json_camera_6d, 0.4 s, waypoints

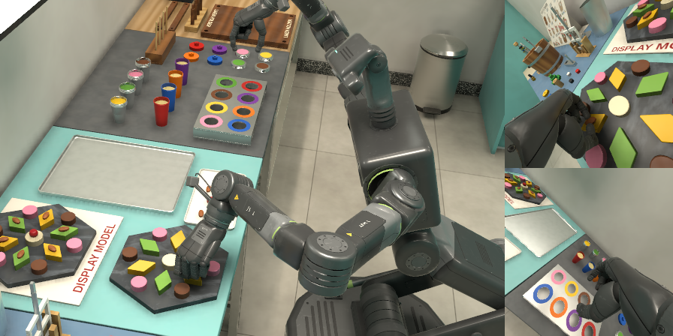R -17 -342 1923, -7 80 59, -100 -5 -5, 32, tips 15 14 124, 15 79 126, 6 44 74, -10 40 66, -21 39 59. L -135 238 1521, -7 80 60, 63 -42 65, 3, tips 18 -32 106, 19 -56 107, 6 -44 69, -10 -41 62, -22 -40 56. Base. Camera 1139, 7 -80 -60
{"right": {"position": [-0.017, -0.342, 1.923], "rotation": [0.009, 0.596, -0.803, -0.998, -0.050, -0.048], "gripper": 0.032, "thumb": [0.015, 0.014, 0.124], "index": [0.015, 0.079, 0.126], "middle": [0.006, 0.044, 0.074], "ring": [-0.010, 0.040, 0.066], "little": [-0.021, 0.039, 0.059]}, "left": {"position": [-0.135, 0.238, 1.521], "rotation": [-0.769, -0.426, 0.476, 0.635, -0.423, 0.647], "gripper": 0.003, "thumb": [0.018, -0.032, 0.106], "index": [0.019, -0.056, 0.107], "middle": [0.006, -0.044, 0.069], "ring": [-0.010, -0.041, 0.062], "little": [-0.022, -0.040, 0.056]}, "base": [0.000, 0.000, 0.000]}

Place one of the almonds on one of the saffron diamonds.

{"right": {"position": [-0.017, -0.342, 1.923], "rotation": [0.003, 0.595, -0.804, -0.998, -0.054, -0.044], "gripper": 0.032, "thumb": [0.015, 0.014, 0.124], "index": [0.015, 0.079, 0.126], "middle": [0.006, 0.044, 0.073], "ring": [-0.010, 0.040, 0.065], "little": [-0.022, 0.039, 0.060]}, "left": {"position": [-0.135, 0.239, 1.524], "rotation": [-0.765, -0.429, 0.481, 0.640, -0.422, 0.642], "gripper": 0.000, "thumb": [0.018, -0.033, 0.106], "index": [0.019, -0.054, 0.107], "middle": [0.006, -0.043, 0.069], "ring": [-0.010, -0.041, 0.061], "little": [-0.021, -0.039, 0.056]}, "base": [0.000, 0.000, 0.000]}
